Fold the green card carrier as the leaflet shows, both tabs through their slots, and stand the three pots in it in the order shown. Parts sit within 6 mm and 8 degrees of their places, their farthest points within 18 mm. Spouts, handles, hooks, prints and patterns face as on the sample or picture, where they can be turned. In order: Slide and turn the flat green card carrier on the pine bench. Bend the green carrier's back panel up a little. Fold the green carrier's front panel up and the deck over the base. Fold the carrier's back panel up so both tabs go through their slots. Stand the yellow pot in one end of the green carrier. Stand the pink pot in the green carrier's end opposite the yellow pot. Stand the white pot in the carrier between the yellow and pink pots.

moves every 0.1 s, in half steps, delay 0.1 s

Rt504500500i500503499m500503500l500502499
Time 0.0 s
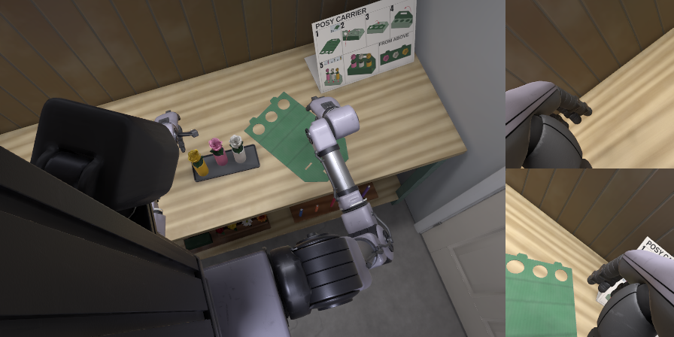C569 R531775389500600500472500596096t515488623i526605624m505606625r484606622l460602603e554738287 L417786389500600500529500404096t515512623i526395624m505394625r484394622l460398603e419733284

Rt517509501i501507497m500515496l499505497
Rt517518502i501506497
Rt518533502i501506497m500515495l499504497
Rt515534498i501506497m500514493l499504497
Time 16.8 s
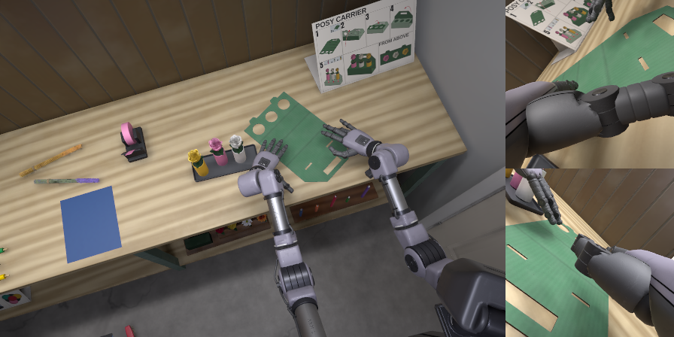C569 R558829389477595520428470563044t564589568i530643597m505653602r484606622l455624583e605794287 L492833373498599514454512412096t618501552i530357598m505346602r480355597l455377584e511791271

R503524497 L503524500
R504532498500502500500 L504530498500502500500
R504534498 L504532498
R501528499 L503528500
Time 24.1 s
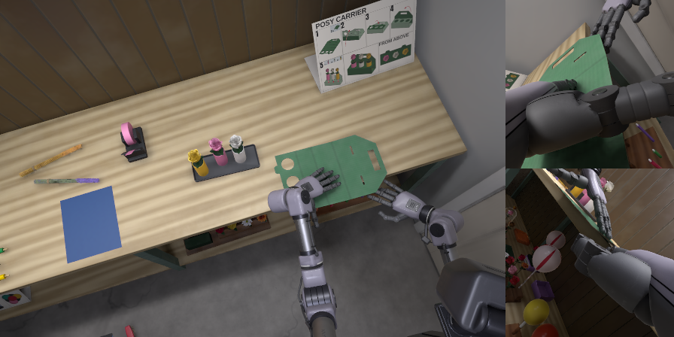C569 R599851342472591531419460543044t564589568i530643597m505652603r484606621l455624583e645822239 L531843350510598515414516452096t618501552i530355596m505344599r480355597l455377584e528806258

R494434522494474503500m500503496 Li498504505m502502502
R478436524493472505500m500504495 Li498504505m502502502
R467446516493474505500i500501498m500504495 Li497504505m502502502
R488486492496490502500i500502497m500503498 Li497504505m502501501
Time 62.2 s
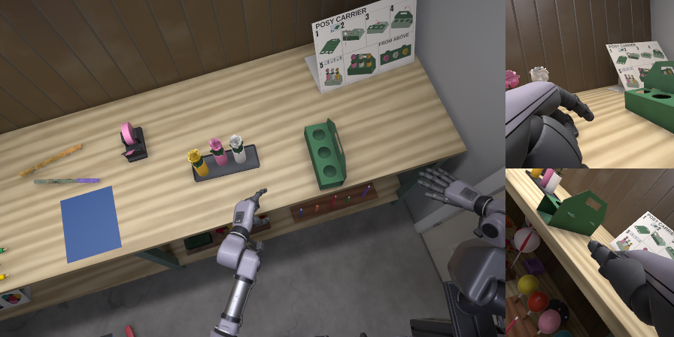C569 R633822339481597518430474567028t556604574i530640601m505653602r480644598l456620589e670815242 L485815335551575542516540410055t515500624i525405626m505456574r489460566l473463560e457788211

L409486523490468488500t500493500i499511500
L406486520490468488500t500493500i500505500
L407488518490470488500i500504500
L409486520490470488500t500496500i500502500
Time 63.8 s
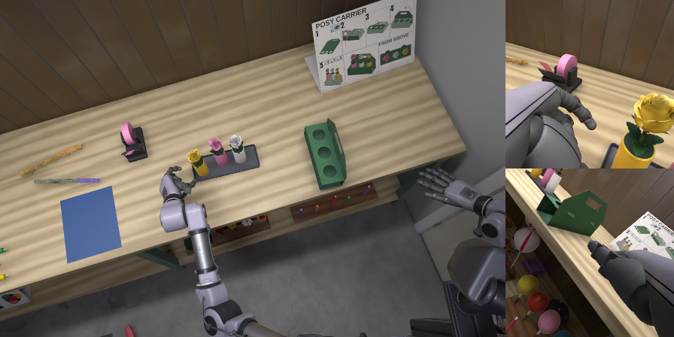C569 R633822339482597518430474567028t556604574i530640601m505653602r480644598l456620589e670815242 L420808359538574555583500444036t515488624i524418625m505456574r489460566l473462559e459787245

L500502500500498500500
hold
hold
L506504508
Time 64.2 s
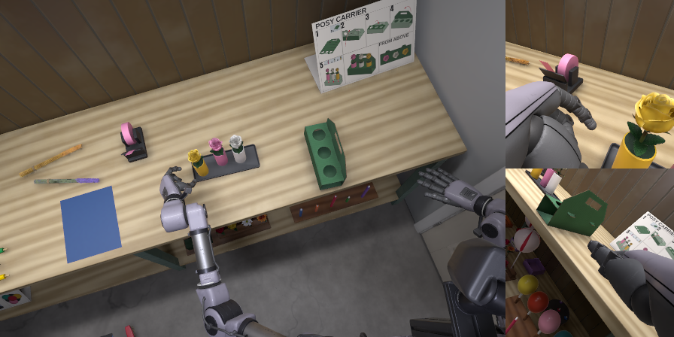C569 R633822339481597518430474567028t556604574i530640601m505653602r480644598l456620589e670815242 L420808359537574556583500445036t515488624i524418625m505456574r489460566l473462559e459787245

L514510518
L520516529
L524518536
L524518536
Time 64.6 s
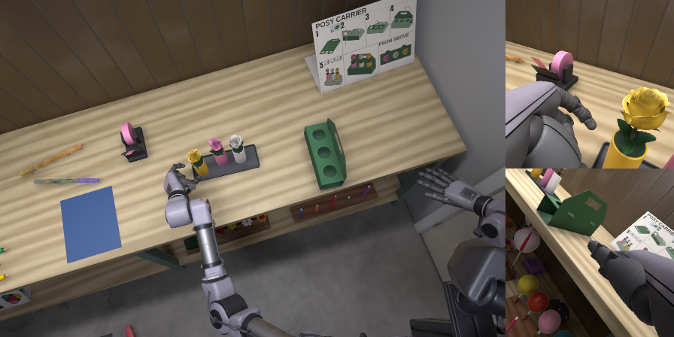C569 R633822339482597518430474567028t556604574i530640601m505653602r480644598l456620589e670815242 L423811363537574556583499445036t515488624i524418625m505456574r489460566l473462559e463789249

L523516534
L520512529
L515508522
L508504512
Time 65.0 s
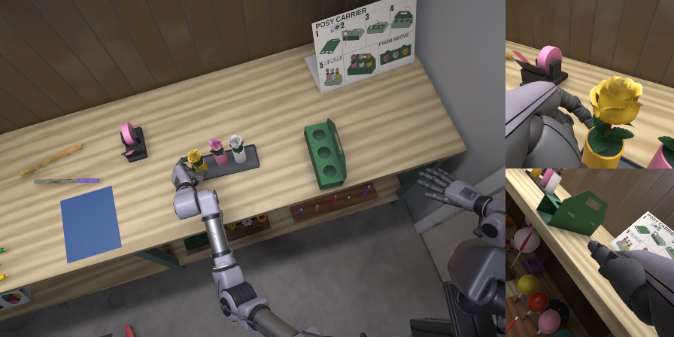C569 R633822339482597518430474567028t556604574i530640601m505653602r480644598l456620589e670815242 L428814370537574556583500445036t515488624i524418625m505456574r489460566l473462559e469792257

hold
hold
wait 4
L501500499
hold
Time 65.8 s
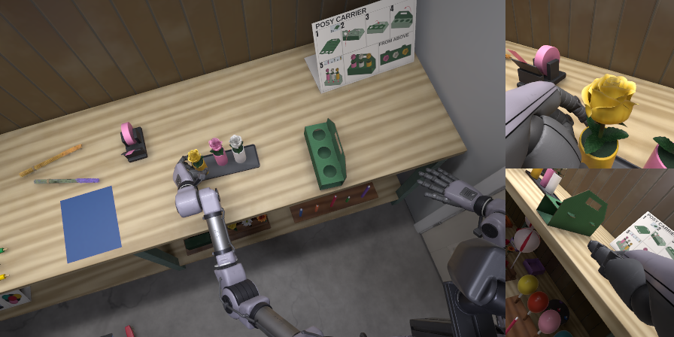C569 R633822339481597518430474567028t556604574i530640601m505653602r480644598l456620589e670815242 L428814371537574556583500445036t515488624i524418625m505456574r489460566l473462559e471792259

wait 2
Lt500495500i500504500
Lt500494500i499505500
hold
Lt500496500i500505500
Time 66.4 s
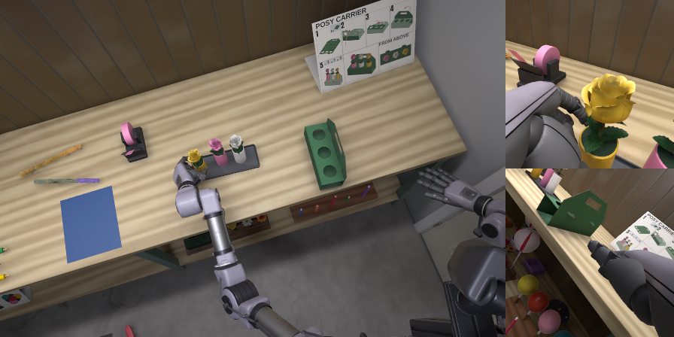C569 R633822339481597518430474567028t556604574i530640601m505653602r480644598l456620589e670815242 L429814371537574556583500445029t515484624i523422625m505456574r489460566l473462559e471792259

Li500505500
Lt500497500
Lt500497500i500504500
Lt500499500i500501500
Lt500494499i499507499m500500498r500500499l500500499
Lt501488498i499512497m500500497r500500497l500500497
L500492500t501487498i499514497
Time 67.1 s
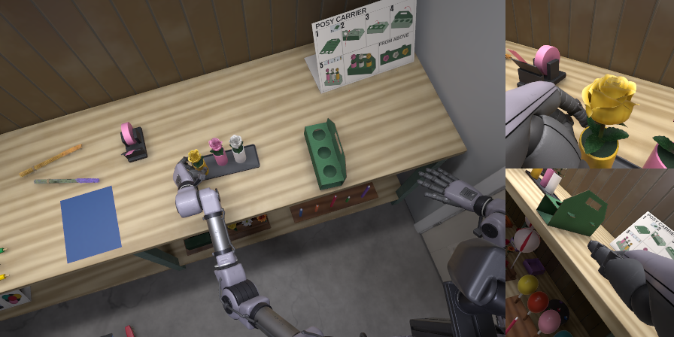C569 R633822339481597518430474567028t556604574i530640601m505653602r480644598l456620589e670815242 L429814371537574556583500445024t515481624i523426626m505456574r489460566l473462559e471792259

L500476500t502485498i499514497m500500497r500500497
L505458494501504501500m500500497r500500497l500500498
L519450479500508500500m500500497l500500498
L539458463500514500500m500500497r500500497l500500498
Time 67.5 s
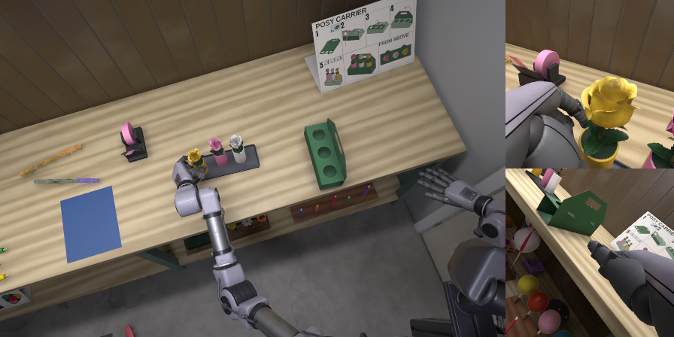C569 R633822339481597518430474567028t556604574i530640601m505653602r480644598l456620589e670815242 L429809371537574556583500444022t514480624i523428625m505456570r489460562l473462556e469791258

L561476451500520500500i499514497m500500497r500500497l500499498
L581490452500526500500
L595492470499528499500t503486497m500500497r500499497l500499498
L600488488500528497500
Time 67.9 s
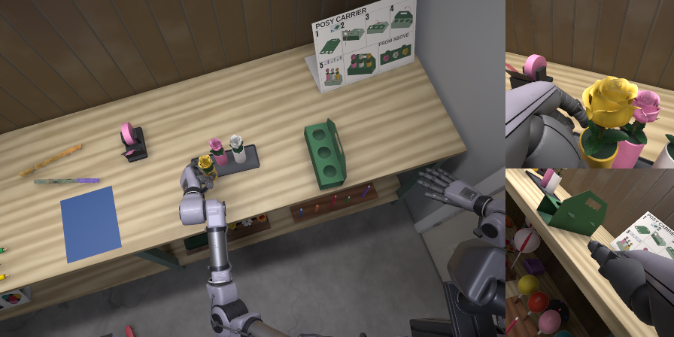C569 R633822339481597518430474567028t556604574i530640601m505653602r480644598l456620589e670815242 L442803361544575550574501433022t514479624i523428625m505456566r489460559l473461554e463791244

L602486501501528499500
L602486504500528500500m500499498r500499499l500499498
L602486504500526500500
L604484505499526499500
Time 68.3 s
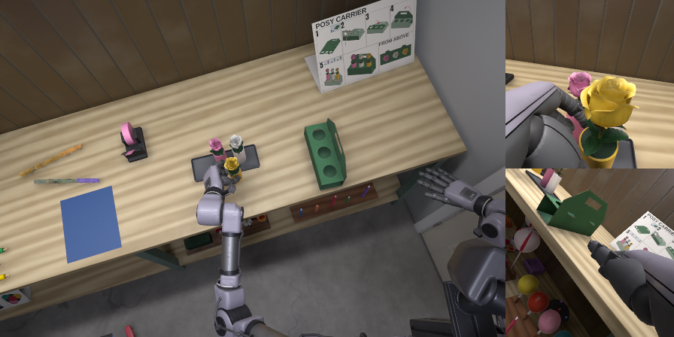C569 R633822339482597518430474567028t556604574i530640601m505653602r480644598l456620589e670815242 L464801360553575540560500420022t514479624i523428625m505456564r488459557l472461552e466795244

L604486505499528499500
L602484507501528499500
L604486505501526499500
L604486505500526500500
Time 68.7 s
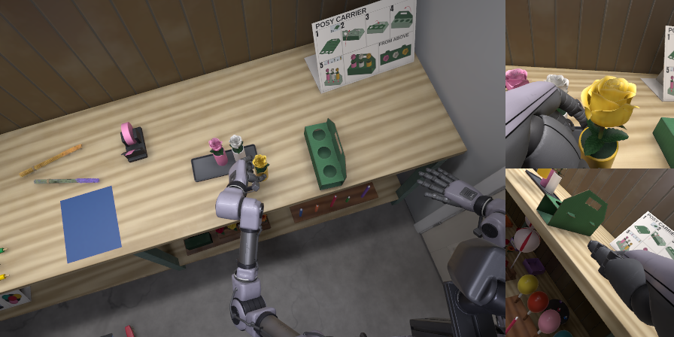C569 R633822339482597518430474567028t556604574i530640601m505653602r480644598l456620589e670815242 L487798360560574529543500410023t514479624i523428625m505455563r488458556l472460551e477802252

L601486505500526500500
L601486505499526499500
L602486507499526499500
L601490511500524500500
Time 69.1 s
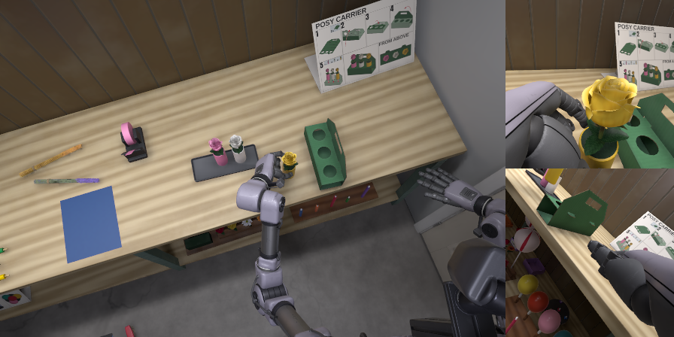C569 R633822339482597518430474567028t556604574i530640601m505653602r480644598l456620589e670815242 L510795361565574516524500403023t514479624i523428625m505455563r488458556l472460551e494806262

L598496517500524500500
L590504517500518500500
L578508512500510500500
L563512506
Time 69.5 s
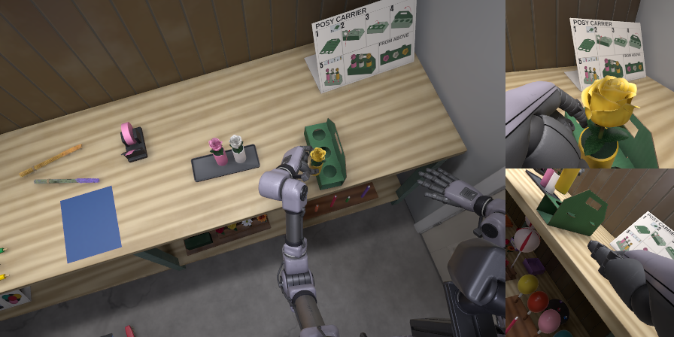C569 R633822339482597518430474567028t556604574i530640601m505653602r480644598l456620589e670815242 L531794364567574505508500400023t514479624i523428625m505455563r488458556l472460551e514807271

L551510503
L533506503
hold
hold
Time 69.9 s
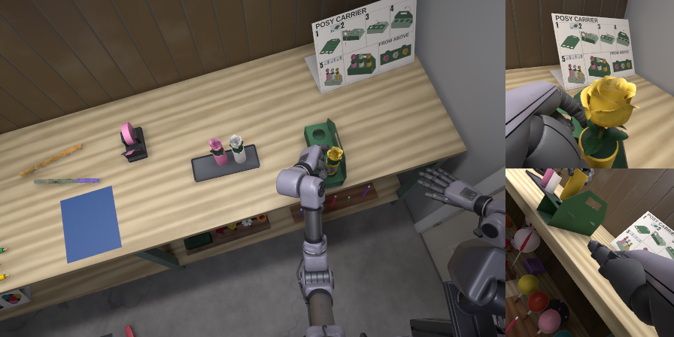C569 R633822339482597518430474567028t556604574i530640601m505653602r480644598l456620589e670815242 L543796365567574504507500400023t514479624i523428625m505455563r488458556l472460551e527807273

hold
L500500500
L501504501
L501512501497500500500
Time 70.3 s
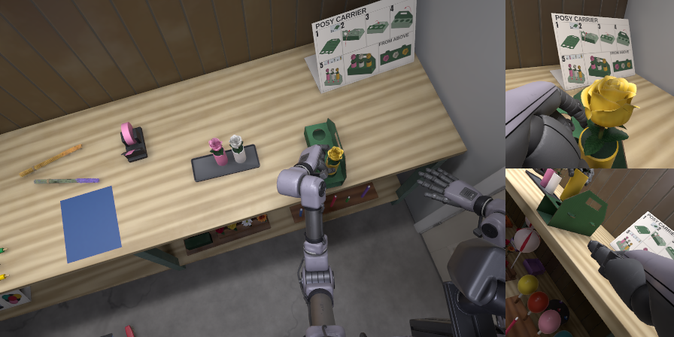C569 R633822339481597518430474567028t556604574i530640601m505653602r480644598l456620589e670815242 L543796365567574504507500400023t514479624i523428625m505455563r488458556l472460551e528807273

L500520500494500500500
L500522500
L499526501
L500532500
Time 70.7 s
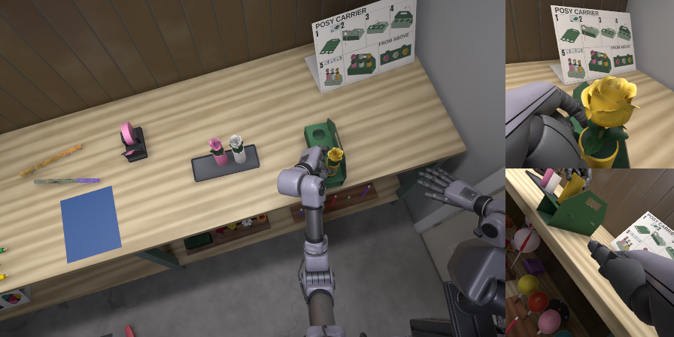C569 R633822339481597518430474567028t556604574i530640601m505653602r480644598l456620589e670815242 L543800365567574503507498400023t514479624i523428625m505455563r488458556l472460551e528807272

L500536500
L500540500
L500540500
L500536500t504486497r500499500
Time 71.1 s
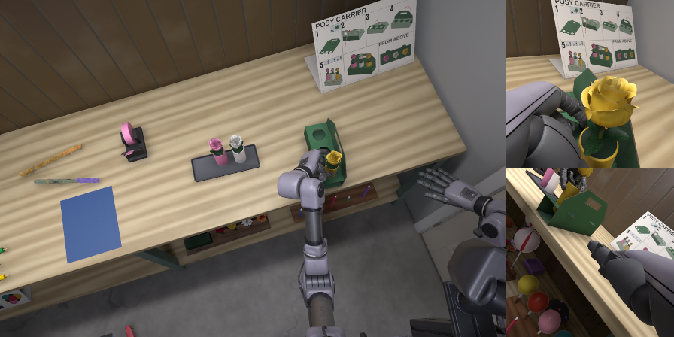C569 R633822339481597518430474567028t556604574i530640601m505653602r480644598l456620589e670815242 L543808365567574502506498400023t514479624i523428625m505455563r488458556l472460551e528809269

L500528500
L500520500
L500512500
hold
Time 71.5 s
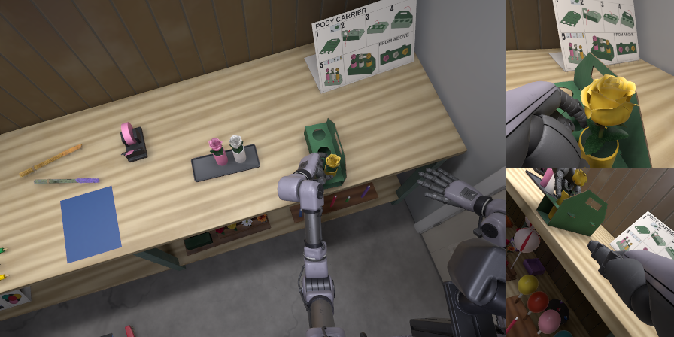C569 R633822339481597518430474567028t556604574i530640601m505653602r480644598l456620589e670815242 L543814365567574502506498400023t516480624i523428625m505455563r488457556l472460551e528811266

hold
Lt501489498i499511498
Lt501496499i500504499
Lt500501500i500499500
hold
Lt500501500i500499500
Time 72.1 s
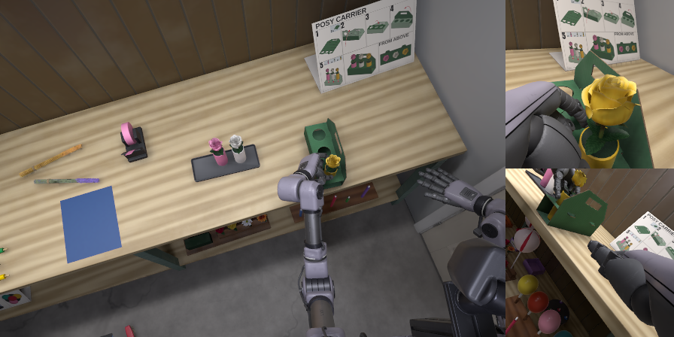C569 R633822339481597518430474567028t556604574i530640601m505653602r480644598l456620589e670815242 L543815365567574503507498400025t516481624i523427625m505455563r488457556l472460551e528811266

Li500499500
Lt500503500i500497500
Lt500504500i500497500
Lt500503500
Lm500501504r500502504l500501503
L499498501m500500506r500501505l501502505
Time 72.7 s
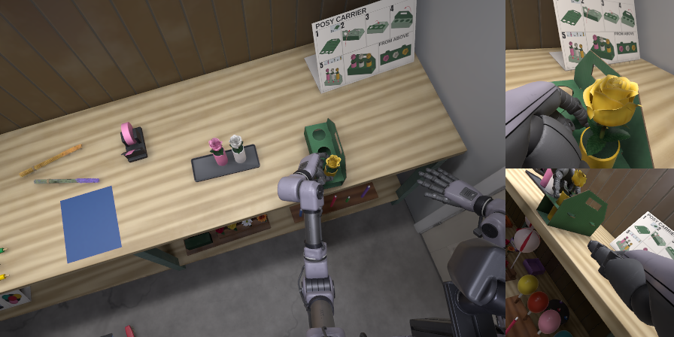C569 R633822339481597518430474567028t556604574i530640601m505653602r480644598l456620589e670815242 L543815365567574503507498400031t516485624i523423626m505455563r488457556l472460551e528811266

L486492501m500500506r500501505l501502507
L469484499t499500500m500500506r500501505l500501505
L446474497m500501505r500501505l500500504
L430470496m500501504r500501504
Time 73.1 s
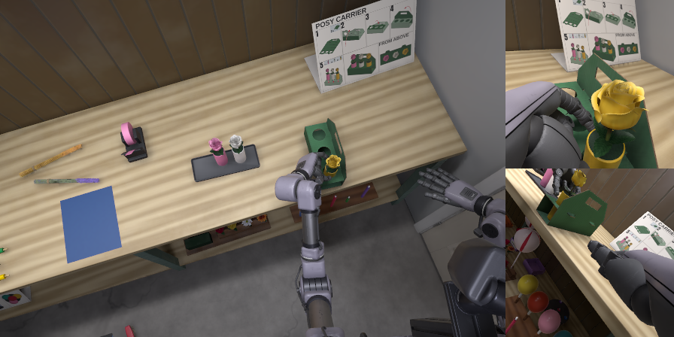C569 R633822339481597518430474567028t556604574i530640601m505653602r480644598l456620589e670815242 L540813365567574503507498400031t516485624i523423626m505456570r488459562l473462557e524811266

L416474488500494500500m500500503
L406482482500488500500
L400494482500486500500m500500501
L396498486500484500500
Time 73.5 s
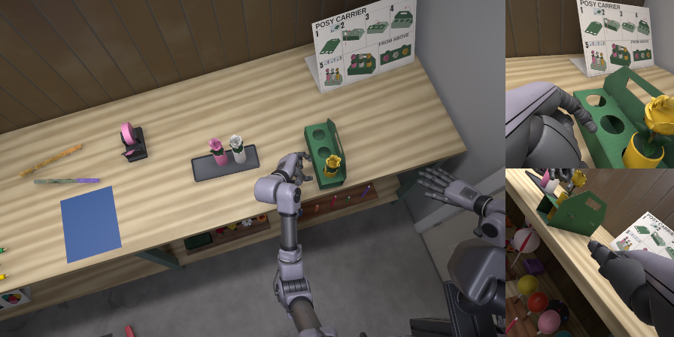C569 R633822339481597518431474567028t556604574i530640601m505653602r480644598l456620589e670815242 L522807363566575506511498401031t515485624i523423626m505456574r489460566l473462559e506810264

L393500489500484500500
L393500489501484499500
L395500491503484500500
L393500489501484501500
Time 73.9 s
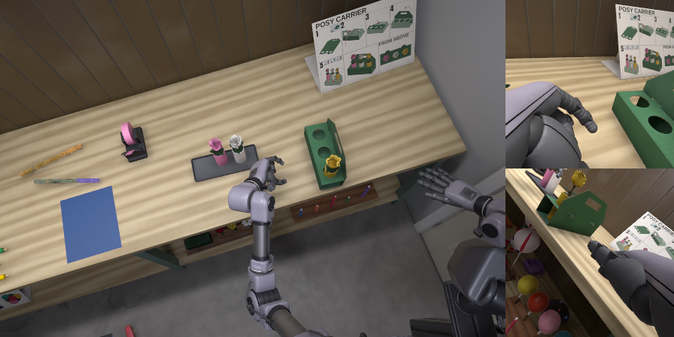C569 R633822339481596518431474567028t556604574i530640601m505653602r480644598l456620589e670815242 L499807360565574514523498403030t515485624i523423626m505456574r489460566l473462559e485805255

L395500491500484500500
L393500492500484500500
L396500492501484501500
L395500491501482501500
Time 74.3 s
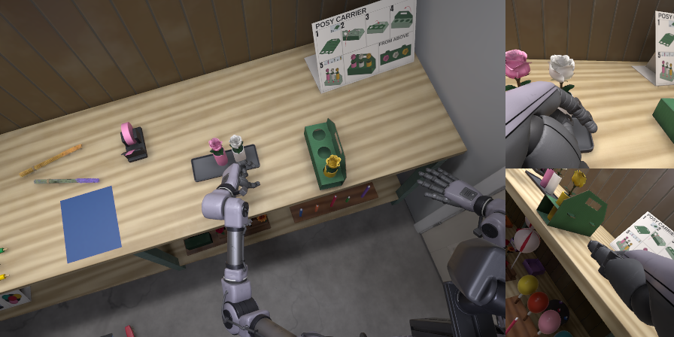C569 R633822339481597518431474567028t556604574i530640601m505653602r480644598l456620589e670815242 L476807358563574522534498406030t515485624i523423626m505456574r489460566l473462559e469796247

L396502489500484500500
L393502492500484500500
L395500505501482501500
L403500517501482501500
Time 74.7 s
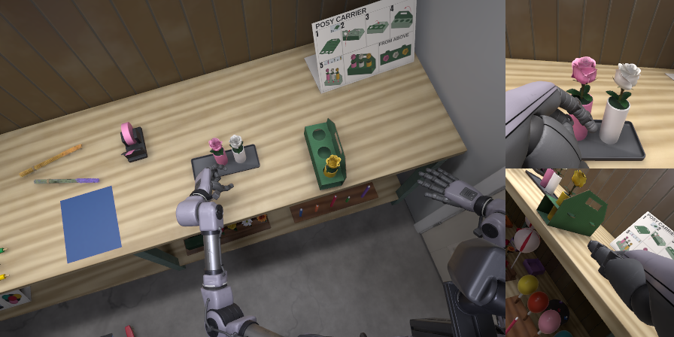C569 R633822339481597518431474567028t556604574i530640601m505653602r480644598l456620589e670815242 L452807357560574529545499411030t515485624i523423626m505456574r489460566l473462559e459787243

L424500547501482501500
L454502571501484501500
L479502567500488500500
L491502549499492501500
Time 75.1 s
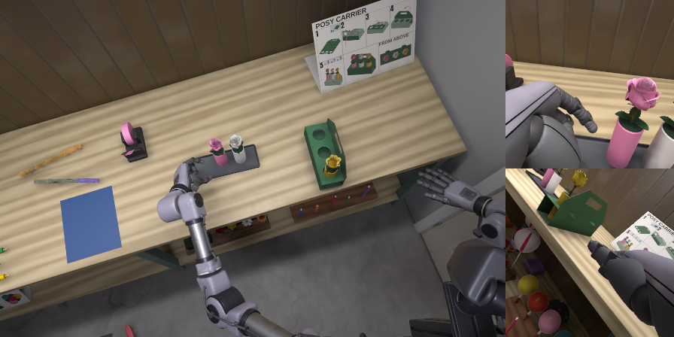C569 R633822339482597518431474567028t556604574i530640601m505653602r480644598l456620589e670815242 L435807366556574538556500417030t515485624i523423626m505456574r489460566l473462559e462785256

L498502523
L502502507
hold
hold
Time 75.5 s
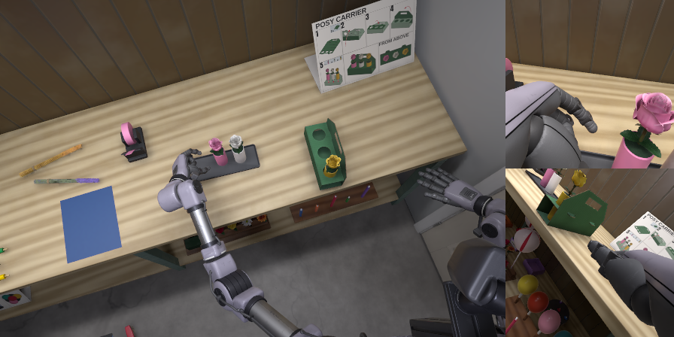C569 R633822339482597518430474567028t556604574i530640601m505653602r480644598l456620589e670815242 L434807372554574539559500419030t515485624i523423626m505456574r489460566l473462559e466783265

L500500500
hold
L504502504t500503500i500496500
L513508509
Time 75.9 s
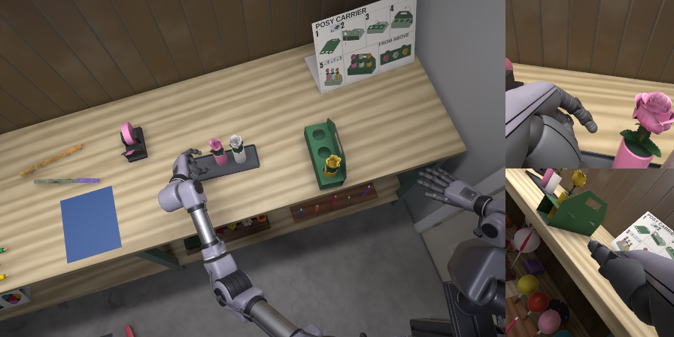C569 R633822339481597518430474567028t556604574i530640601m505653602r480644598l456620589e670815242 L434808372554574539559500419031t515485624i523423626m505456574r489460566l473462559e466783265

L523514516t500503500
L531518523
L535518527
L535516527
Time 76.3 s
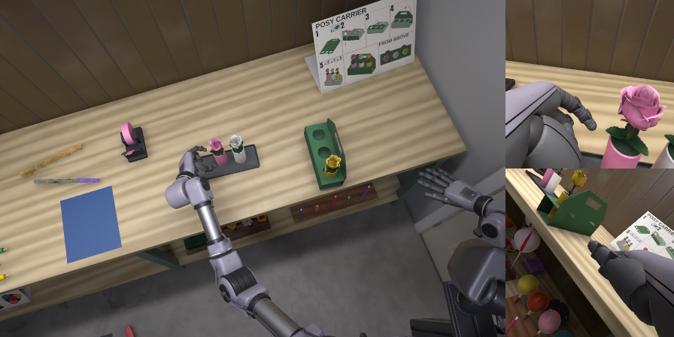C569 R633822339482597518430474567028t556604574i530640601m505653602r480644598l456620589e670815242 L439811376554574539559500419035t515488624i524419626m505456574r489460566l473462559e470785267

L529514521
L525510517
L518508513
hold
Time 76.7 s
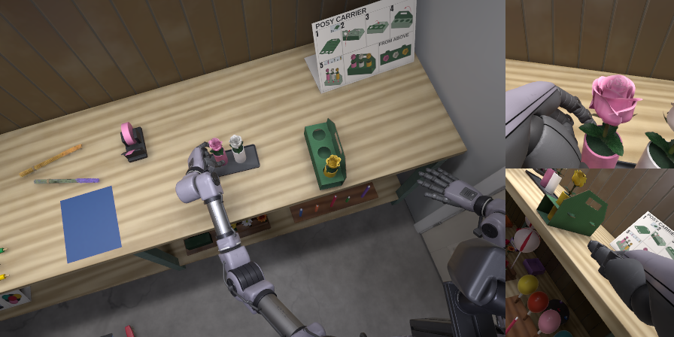C569 R633822339482597518430474567028t556604574i530640601m505653602r480644598l456620589e670815242 L445813381554574539559500419035t515488624i524419626m505456574r489460566l473462559e475787271

L501500501
hold
hold
Lt501496500i500503500
Lt500494500i499505500
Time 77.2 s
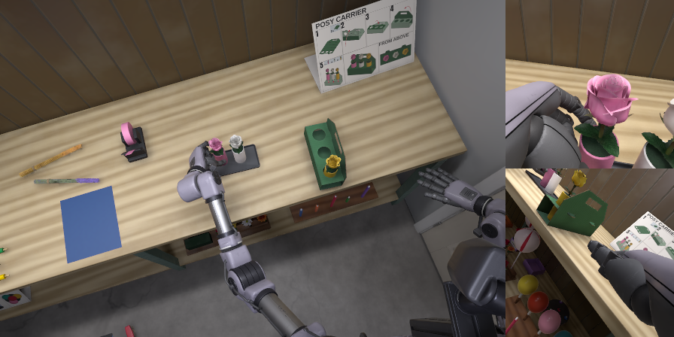C569 R633822339481597518430474567028t556604574i530640601m505653602r480644598l456620589e670815242 L446814381554574539559500419035t515488624i524419626m505456574r489460566l473462559e475787272

hold
Lt500496500i500505500
Lt500497500i499505500
Lt500497500i499505500
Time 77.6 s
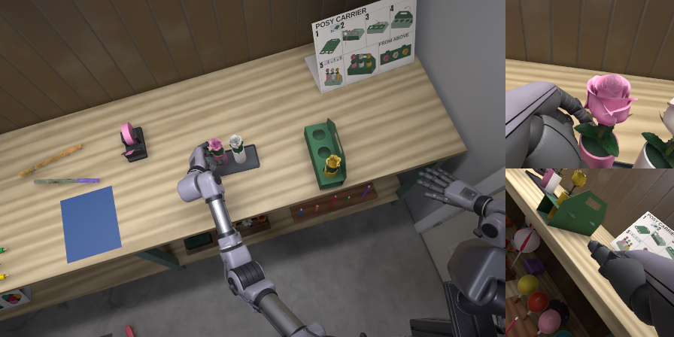C569 R633822339481597518430474567028t556604574i530640601m505653602r480644598l456620589e670815242 L446814381554574539559500419027t515482624i523425626m505456574r489460566l473462559e475787272

Lt500496500i499505500
Lt500498500i500503500
Lt501492499i500508499m500500498r500500499l500500499
Lt501487498i499513497m500500497r500500497l500500497
L500492500t501486497i499514496m500500497
L500478500t502484497i499516496m500500497r500500497
